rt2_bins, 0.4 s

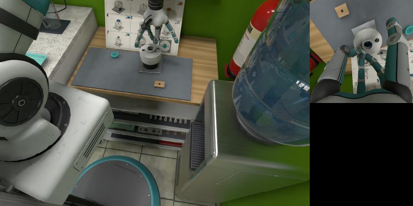R 658 -24 185, 1 -1 -100, 86 51 0, 15, tips 0 -15 146, 90 -29 145, 9 13 147, -9 13 146, -93 -30 144. Base. Camera 2 -266 704, 52 19 -83, 36 -93 2

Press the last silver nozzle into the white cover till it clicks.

0 122 168 109 129 129 136 254 128 128 128 129 128 127 128 128 128 128 128 128 128 128 128 128 128 128
